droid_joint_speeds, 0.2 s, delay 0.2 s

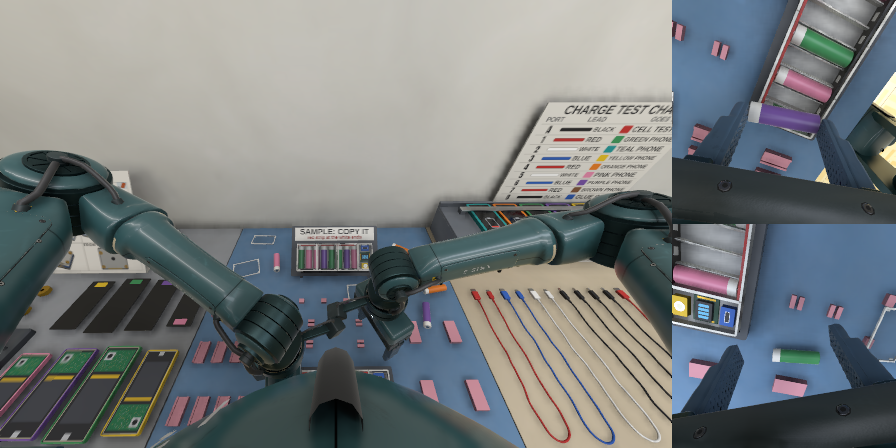R joints 84 31 -107 125 -106 77 159, 312 -81 88, 1 0 -100, 89 46 1, 80. L joints 94 23 -120 137 -110 69 -141, 235 79 86, 1 0 -100, -98 -20 -1, 64. Torso joints 428. Base. Head 0 41. Camera 113 0 564, 75 0 -66, 0 -100 0

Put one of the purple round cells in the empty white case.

[-0.01, 0.13, 0.00, 0.01, -0.02, -0.02, 0.06, 0.27, -0.03, -0.17, 0.04, -0.07, 0.02, 0.01, -0.07, 0.44, 0.000, 0.000, 0.000, 0.00, 0.00, 0.00]
